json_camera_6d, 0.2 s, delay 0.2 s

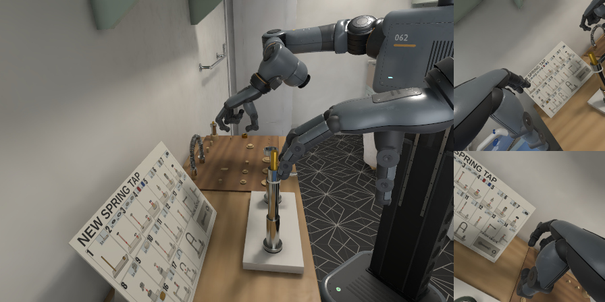R 32 -58 791, 1 91 41, -99 -6 15, 27, tips 17 17 108, 27 76 109, 6 44 75, -13 40 67. L 138 32 345, -18 84 51, 90 35 -26, 96, tips 17 13 122, 29 -106 123, 6 -107 125, -18 -107 121. Base. Camera 570, -6 -90 -42
{"right": {"position": [0.032, -0.058, 0.791], "rotation": [-0.161, 0.410, -0.898, -0.987, -0.059, 0.150], "gripper": 0.027, "thumb": [0.017, 0.017, 0.108], "index": [0.027, 0.076, 0.109], "middle": [0.006, 0.044, 0.075], "ring": [-0.013, 0.040, 0.067]}, "left": {"position": [0.138, 0.032, 0.345], "rotation": [0.396, -0.409, 0.822, 0.900, 0.352, -0.258], "gripper": 0.096, "thumb": [0.017, 0.013, 0.122], "index": [0.029, -0.106, 0.123], "middle": [0.006, -0.107, 0.125], "ring": [-0.018, -0.107, 0.121]}, "base": [0.000, 0.000, 0.000]}

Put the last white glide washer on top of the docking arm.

{"right": {"position": [-0.015, -0.092, 0.873], "rotation": [-0.226, 0.392, -0.892, -0.974, -0.086, 0.210], "gripper": 0.024, "thumb": [0.017, 0.018, 0.107], "index": [0.027, 0.074, 0.109], "middle": [0.006, 0.043, 0.075], "ring": [-0.013, 0.039, 0.067]}, "left": {"position": [0.137, 0.032, 0.345], "rotation": [0.396, -0.408, 0.823, 0.900, 0.352, -0.258], "gripper": 0.096, "thumb": [0.017, 0.013, 0.122], "index": [0.029, -0.106, 0.123], "middle": [0.006, -0.107, 0.125], "ring": [-0.018, -0.107, 0.121]}, "base": [0.000, 0.000, 0.001]}
